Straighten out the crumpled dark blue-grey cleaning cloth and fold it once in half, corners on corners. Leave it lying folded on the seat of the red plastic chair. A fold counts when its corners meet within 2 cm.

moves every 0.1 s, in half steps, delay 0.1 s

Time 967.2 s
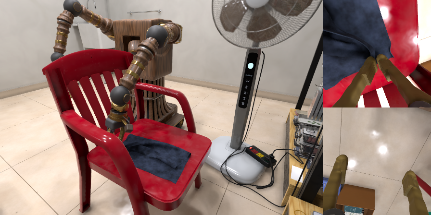C525 R355598504500600500583500444100e377476539 L452613398484598489443482420002e496510454

L502496505
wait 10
L516466515501504498500
L530436527503506497500
L543410538504508495500
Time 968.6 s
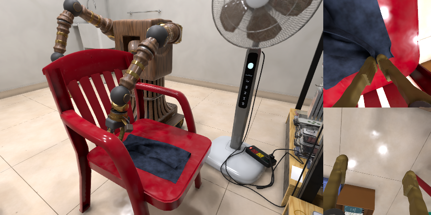C525 R355598504500600500583500444100e377476539 L453613399484598490443482420002e497509454

L551402546507510494500
L557406551507514492500
L563412557510518491500
L572422563511520489500
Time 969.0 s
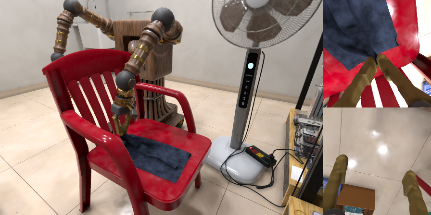C525 R355598504500600500583500444100e377476539 L460599405486599493438485423002e504492455

L576432569513522488500
L579444572514524486500
L578460574516526487500
L578484576516528487500
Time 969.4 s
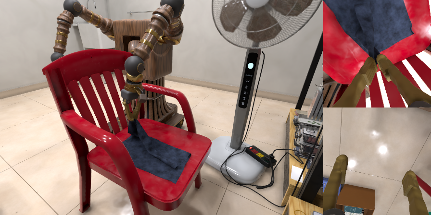C525 R355598504500600500583500444100e377476539 L471588414491600500430493429002e513479458

L576508575517528485500
L570528573517530485500
L565542569515528484500
L557550563513524488500
